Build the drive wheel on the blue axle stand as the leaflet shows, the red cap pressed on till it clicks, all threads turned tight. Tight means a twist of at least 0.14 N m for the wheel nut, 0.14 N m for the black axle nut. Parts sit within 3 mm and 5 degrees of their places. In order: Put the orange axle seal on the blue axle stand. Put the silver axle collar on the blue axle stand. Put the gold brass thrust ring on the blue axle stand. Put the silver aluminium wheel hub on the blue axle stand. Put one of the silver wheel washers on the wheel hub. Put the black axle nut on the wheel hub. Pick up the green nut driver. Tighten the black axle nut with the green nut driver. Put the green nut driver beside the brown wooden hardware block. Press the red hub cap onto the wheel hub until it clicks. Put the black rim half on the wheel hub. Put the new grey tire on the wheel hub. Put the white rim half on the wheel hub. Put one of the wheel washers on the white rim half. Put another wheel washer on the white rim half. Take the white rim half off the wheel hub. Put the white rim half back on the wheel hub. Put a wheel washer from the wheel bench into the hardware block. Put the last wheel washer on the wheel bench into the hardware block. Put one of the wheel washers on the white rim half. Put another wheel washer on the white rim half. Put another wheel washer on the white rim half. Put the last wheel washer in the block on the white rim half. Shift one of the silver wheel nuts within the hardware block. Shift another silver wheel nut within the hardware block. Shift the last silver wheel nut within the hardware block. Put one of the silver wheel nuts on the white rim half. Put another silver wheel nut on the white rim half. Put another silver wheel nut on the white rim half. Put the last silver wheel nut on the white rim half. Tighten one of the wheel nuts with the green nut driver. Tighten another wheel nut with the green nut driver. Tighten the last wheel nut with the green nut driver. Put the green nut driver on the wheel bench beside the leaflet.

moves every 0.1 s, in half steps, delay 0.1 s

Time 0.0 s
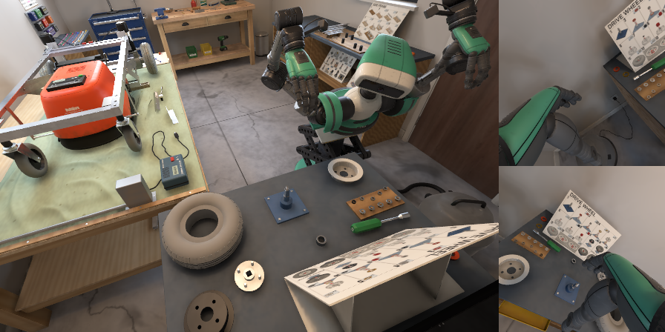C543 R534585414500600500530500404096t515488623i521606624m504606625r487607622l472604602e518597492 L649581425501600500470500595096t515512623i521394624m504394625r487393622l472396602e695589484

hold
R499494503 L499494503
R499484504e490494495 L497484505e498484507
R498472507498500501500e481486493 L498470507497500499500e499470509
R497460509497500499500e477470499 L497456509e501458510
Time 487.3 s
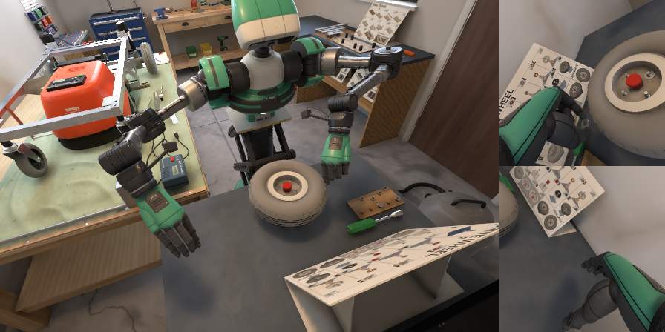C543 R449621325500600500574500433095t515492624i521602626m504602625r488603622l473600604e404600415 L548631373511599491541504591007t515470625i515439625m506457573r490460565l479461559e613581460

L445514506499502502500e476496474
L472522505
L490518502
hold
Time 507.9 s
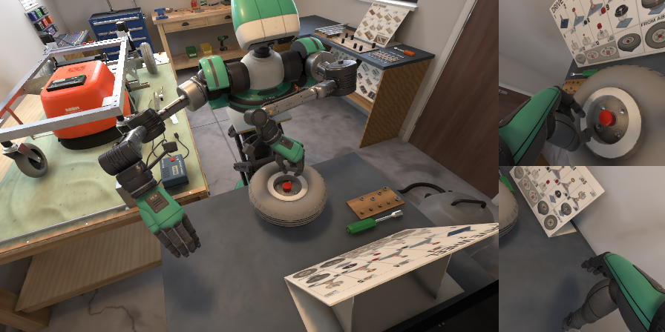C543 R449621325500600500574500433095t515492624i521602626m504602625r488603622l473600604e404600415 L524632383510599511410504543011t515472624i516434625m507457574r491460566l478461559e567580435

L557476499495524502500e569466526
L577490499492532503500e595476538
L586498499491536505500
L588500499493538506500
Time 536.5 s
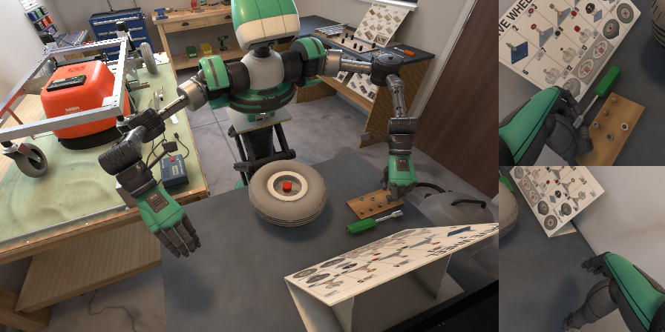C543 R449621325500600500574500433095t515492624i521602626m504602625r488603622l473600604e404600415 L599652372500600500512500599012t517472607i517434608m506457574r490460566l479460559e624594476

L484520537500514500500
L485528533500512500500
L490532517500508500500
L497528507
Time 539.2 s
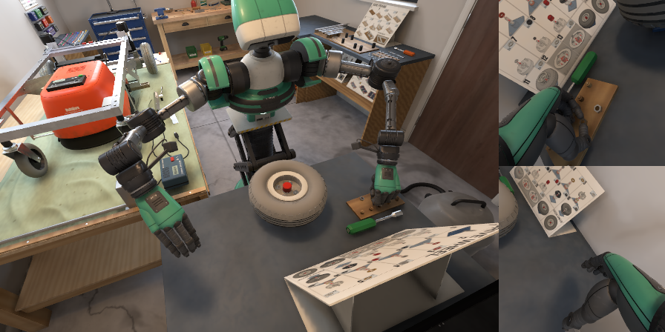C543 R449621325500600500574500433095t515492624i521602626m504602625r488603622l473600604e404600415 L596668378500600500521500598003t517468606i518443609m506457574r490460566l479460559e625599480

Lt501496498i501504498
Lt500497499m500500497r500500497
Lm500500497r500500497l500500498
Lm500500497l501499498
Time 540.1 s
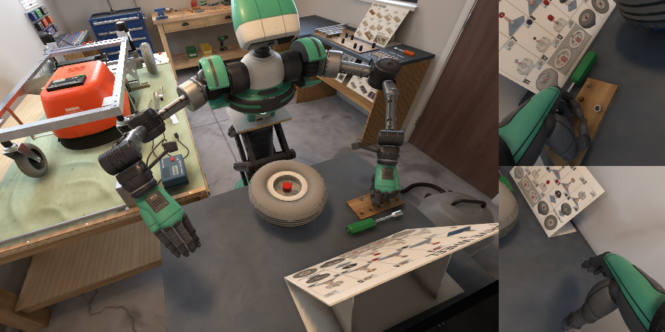C543 R449621325500600500574500433095t515492624i521602626m504602625r488603622l473600604e404600415 L596668378500600500521500598002t518466606i519443608m506456565r490460559l479459553e625599480

hold
L500498500r499499499
L500496500
L500494500
L500490500
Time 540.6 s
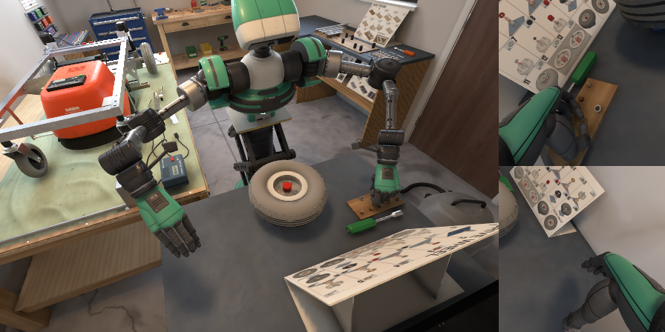C543 R449621325500600500574500433095t515492624i521602626m504602625r488603622l473600604e404600415 L596668378500600500521500598002t518466606i519443608m506456565r490459558l479459552e625599480

L500480500
L500468500e502482501
L495460491
L490460478502500501500
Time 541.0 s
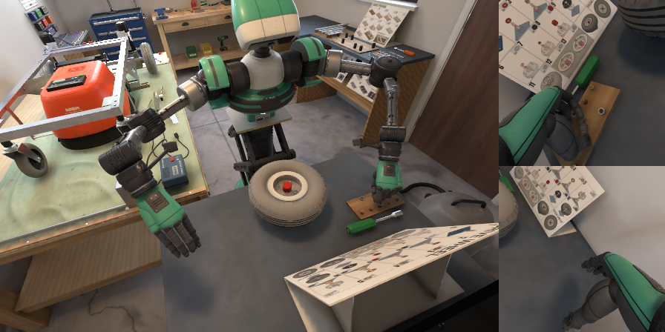C543 R449621325500600500574500433095t515492624i521602626m504602625r488603622l473600604e404600415 L596663378500600500521500598002t518466607i519443608m506456565r490459558l479459552e626597480

L481478459
L476498446
L478520455
L489528475
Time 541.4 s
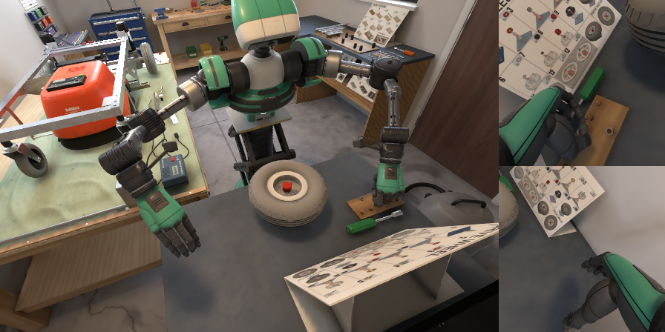C543 R449621325500600500574500433095t515492624i521602626m504602625r488603622l473600604e404600415 L592660370500600501522499598002t518466607i519443608m506456565r490459558l479459552e623596473

L497522492
hold
hold
hold
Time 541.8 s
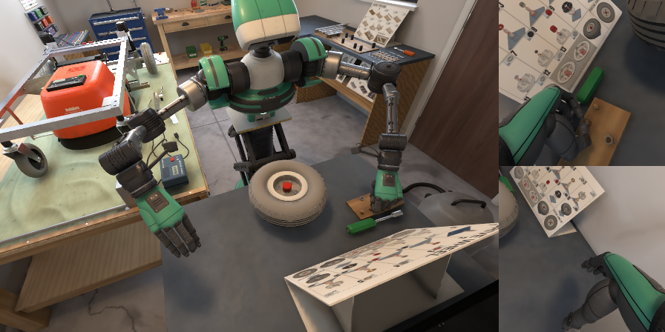C543 R449621325500600500574500433095t515492624i521602626m504602625r488603622l473600604e404600415 L591664368500600501521499598002t518466607i519443608m506456565r490459558l479459552e620598470

L501502498
L502504496
L501506498
L500504500
L500504500
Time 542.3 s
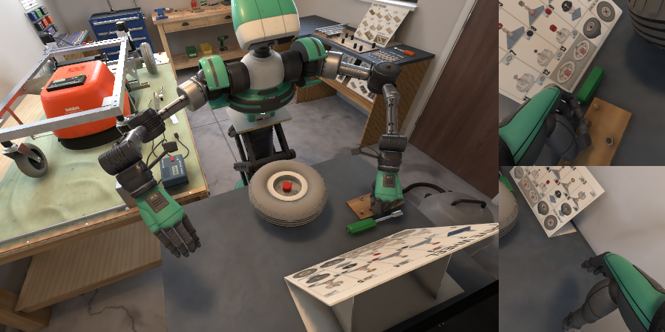C543 R449621325500600500574500433095t515492624i521602626m504602625r488603622l473600604e404600415 L591664367500600501521499598002t518466607i519443608m506456565r490459558l479459552e620598469

L500504500
L499504502
L499504502
hold
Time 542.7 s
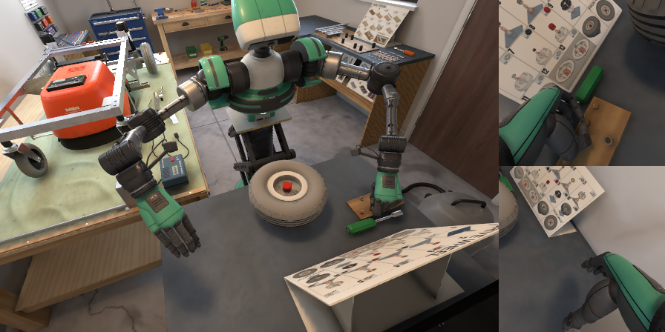C543 R449621325500600500574500433095t515492624i521602626m504602625r488603622l473600604e404600415 L591665367500600501521500598002t518466607i519443608m506456565r490459558l479459552e620599469

hold
Lt500498499i500504498r500499500
Lt500499500i500501500
Lt500501500i500499500r500501500
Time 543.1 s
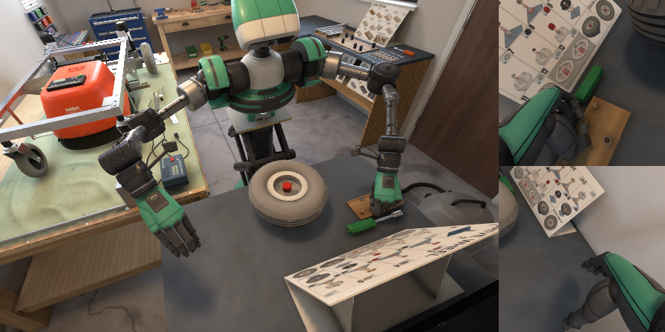C543 R449621325500600500574500433095t515492624i521602626m504602625r488603622l473600604e404600415 L591666367500600500521500598002t518466606i518443608m506456565r490458558l479459552e620599469

Lt500502500r500501500
Lt500503501i500497500
Lt500503500i500497500
Li499495500m500501503r500500502l500501502
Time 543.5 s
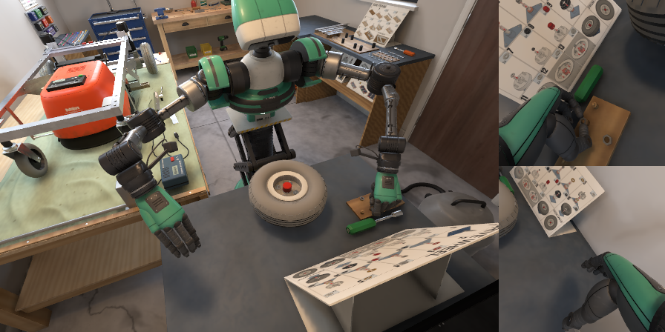C543 R449621325500600500574500433095t515492624i521602626m504602625r488603622l473600604e404600415 L591666367500600501521499598006t518469607i519441608m506456565r490459558l479459552e620599469

Lt500500499m500501506r500501504l501502503
Lt500499500m500500506l500501505
Lm500500505r500502503
L500496500m500500502r500500502l500500502
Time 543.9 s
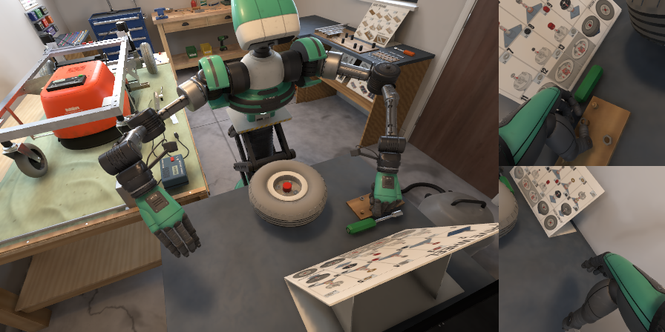C543 R449621325500600500574500433095t515492624i521602626m504602625r488603622l473600604e404600415 L591666367500600501521500598008t518469606i518436608m506457571r490460562l478461556e620599469

L500488500m500500502r500500502l500500502
L500478500m500500502r500500502
L500470500r500500502l501500502
L500468500
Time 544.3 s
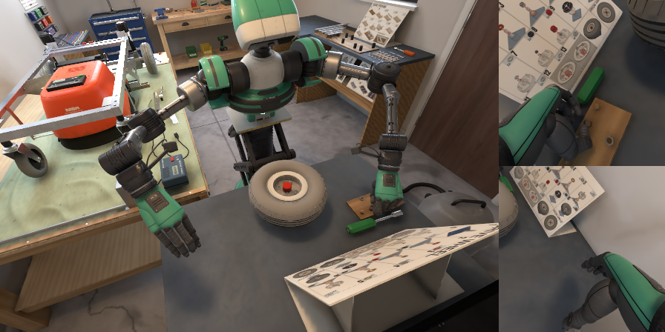C543 R449621325500600500574500433095t515492624i521602626m504602625r488603622l473600604e404600415 L591663367500600500521500598008t518469607i518436608m506457573r490461564l478461558e620598470

L500478500r500499501
L500490500
hold
hold
L501482503t500503500i500498499e502486501
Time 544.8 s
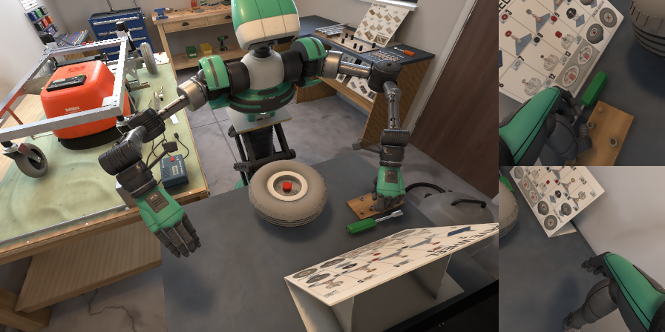C543 R449621325500600500574500433095t515492624i521602626m504602625r488603622l473600604e404600415 L591659367500600500521500598008t518469607i518436608m506457574r490460566l479461559e621597470

L501464503
L498456505
L494464513
L488482527
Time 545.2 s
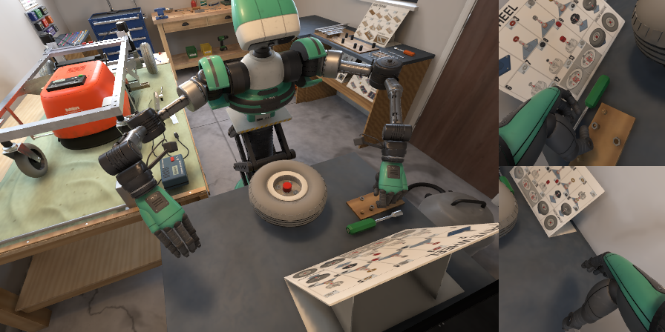C543 R449621325500600500574500433095t515492624i521602626m504602625r488603622l473600604e404600415 L591654368500600500521500598011t518472606i518434607m506457574r490460566l479461559e621594471

L483504543
L481522548500500500500
L482530545
L489536530
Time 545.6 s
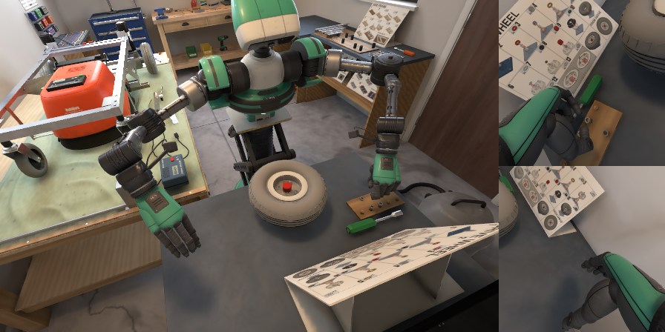C543 R449621325500600500574500433095t515492624i521602626m504602625r488603622l473600604e404600415 L588653375500600500521500598011t518472606i518434607m506457574r490460566l479461559e624594477

L496534514
L498522504
L500508500
hold
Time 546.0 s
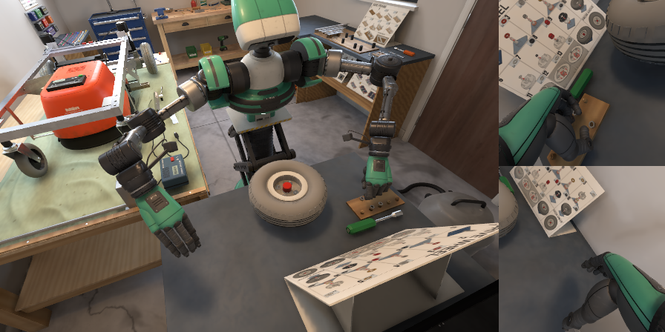C543 R449621325500600500574500433095t515492624i521602626m504602625r488603622l473600604e404600415 L587660379500600500521500598011t518472606i518434607m506457574r490460566l479461559e625596479

hold
L500512500
L498524499e498502495
L498532499
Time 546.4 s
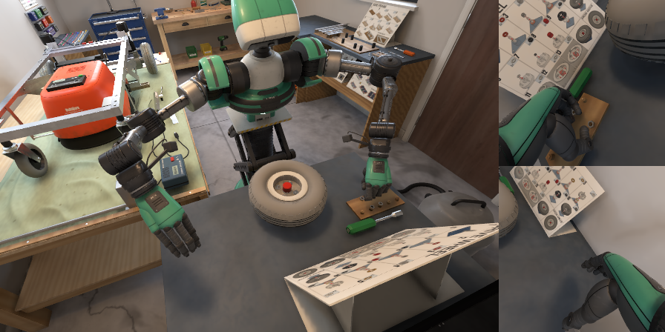C543 R449621325500600500574500433095t515492624i521602626m504602625r488603622l473600604e404600415 L587661379500600500521500598011t518472606i518434607m506457574r490460566l479461559e625596479

L501530498498500499500
L502528501
L500520500
L500510500
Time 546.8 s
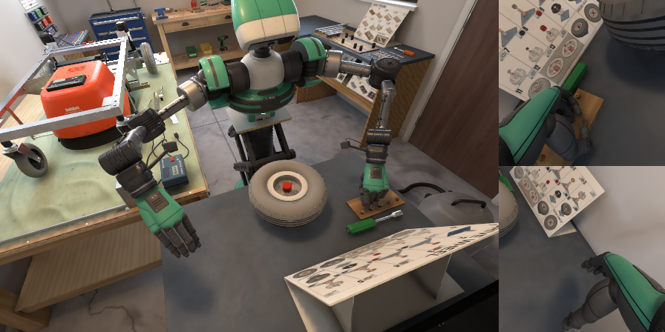C543 R449621325500600500574500433095t515492624i521602626m504602625r488603622l473600604e404600415 L587668379500600500521500598011t518472606i518434607m506457574r490460566l479461559e625598478

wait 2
Lt500497500i500502500
Lt499495500i500505500
hold
Lt500497500i501505500
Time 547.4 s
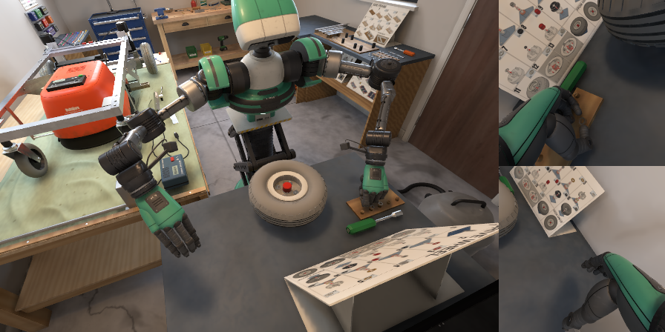C543 R449621325500600500574500433095t515492624i521602626m504602625r488603622l473600604e404600415 L587668379500600500521500598008t518470607i518436608m506457574r490460566l479461559e624598478

Li500505500
Lt500498500i500505500
Lt500498500i500505500
Lt500501499i500501499
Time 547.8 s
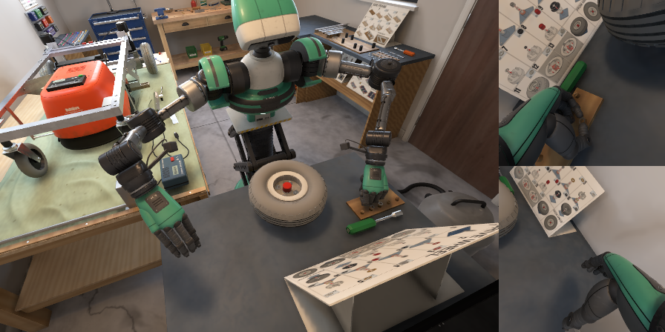C543 R449621325500600500574500433095t515492624i521602626m504602625r488603622l473600604e404600415 L587668379500600500521500598002t517467607i518442608m506457574r490460566l479461559e624598478

Lt501498498i501503498m500500499r500500499l500500499
Lm500500497r500500497l500500497
Lt501496498i501504498
Lt500496499m500500497r500500497l501500497
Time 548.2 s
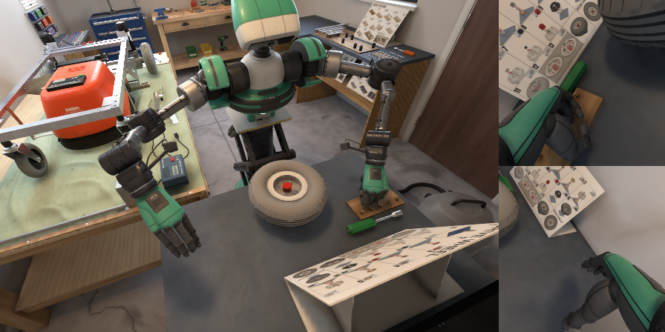C543 R449621325500600500574500433095t515492624i521602626m504602625r488603622l473600604e404600415 L587668379500600500521500598002t518467606i519443608m506457572r490460564l479461558e624598478

Lm500500497r500500497l501499498
Lm500500497l501499498
Lm500500497r500500497l500500498
hold
